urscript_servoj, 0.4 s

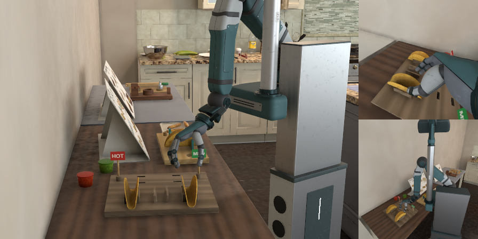R joints -97 42 135 -44 46, -34 468 117, -46 25 -85, 47 89 0, 52, tips 15 13 124, 21 80 126, 4 81 125. Torso joints 807. Base. Camera -1155 1203 597, 82 -51 -25, -53 -85 -1
servoj([-1.6951, 0.7324, 2.3504, -0.7661, 0.7972])
rq_move(117)
set_thumb([0.015, 0.013, 0.124])
set_index([0.021, 0.080, 0.126])
set_middle([0.004, 0.081, 0.125])
set_torso([0.807])
set_base([0.000, 0.000, 0.0000])

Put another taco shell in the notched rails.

servoj([-1.7026, 0.7429, 2.3452, -0.7702, 0.7972])
rq_move(116)
set_base([0.000, 0.000, 0.0001])
